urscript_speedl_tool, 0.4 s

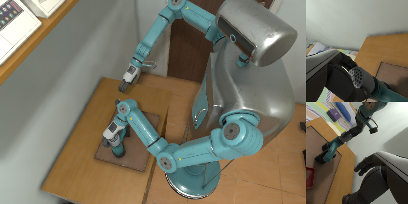R -147 850 691, -31 95 -3, -48 -18 -86, 63, tips 15 8 125, 21 86 126, 4 85 126. L -198 909 407, -1 100 1, 72 0 70, 49, tips 15 -15 124, 21 -78 125, 4 -79 125. Base. Camera 1107, 0 82 57, 100 0 0

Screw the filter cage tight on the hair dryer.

speedl(in_tool([0.000, 0.000, 0.000, 0.00, 0.00, 0.00]), a=5) # right
rq_move(88) # right
set_thumb([0.000, 0.000, 0.000]) # right
set_index([0.000, 0.000, 0.000]) # right
set_middle([0.000, 0.000, 0.000]) # right
speedl(in_tool([0.001, 0.000, 0.042, 0.00, 0.00, 0.00]), a=5) # left
rq_move(165) # left
set_thumb([0.000, 0.000, 0.000]) # left
set_index([0.000, 0.000, 0.000]) # left
set_middle([0.000, 0.000, 0.000]) # left
set_base([0.000, 0.000, 0.000])
